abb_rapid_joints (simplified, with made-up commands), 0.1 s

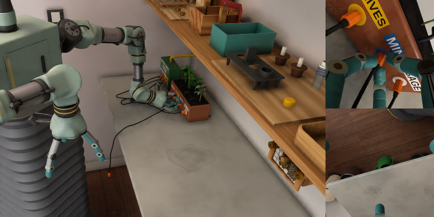R joints 107 35 -96 124 -109 103 146, 385 -124 1150, 0 0 -100, 0 100 0, 142, tips 0 -82 147, 71 41 147, -71 41 147. L joints 45 77 -124 90 -4 -78 6, 297 707 853, 59 68 -43, 29 32 90, 12, tips 0 19 146, 11 -6 144, -9 -6 144. Torso joints 489. Base. Camera 902 -577 1765, -39 73 -56, 86 51 7
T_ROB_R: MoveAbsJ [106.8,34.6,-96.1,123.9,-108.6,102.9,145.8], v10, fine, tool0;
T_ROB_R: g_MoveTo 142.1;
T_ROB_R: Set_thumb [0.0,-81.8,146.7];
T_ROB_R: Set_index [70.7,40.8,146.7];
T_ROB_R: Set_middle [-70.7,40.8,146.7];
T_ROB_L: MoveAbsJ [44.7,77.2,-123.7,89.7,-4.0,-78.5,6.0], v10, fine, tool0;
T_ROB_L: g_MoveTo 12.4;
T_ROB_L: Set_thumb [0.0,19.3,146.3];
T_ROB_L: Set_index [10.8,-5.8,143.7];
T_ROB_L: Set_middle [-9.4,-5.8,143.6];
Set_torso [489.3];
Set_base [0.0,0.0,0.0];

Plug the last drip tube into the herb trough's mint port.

T_ROB_R: MoveAbsJ [106.8,34.5,-96.1,123.8,-108.6,102.9,145.9], v10, fine, tool0;
T_ROB_L: MoveAbsJ [42.6,75.5,-123.2,88.6,-3.3,-81.5,8.5], v100, fine, tool0;
T_ROB_L: g_MoveTo 0.0;
T_ROB_L: Set_thumb [0.0,19.2,146.3];
T_ROB_L: Set_index [-0.3,1.1,138.2];
T_ROB_L: Set_middle [1.5,1.2,137.9];
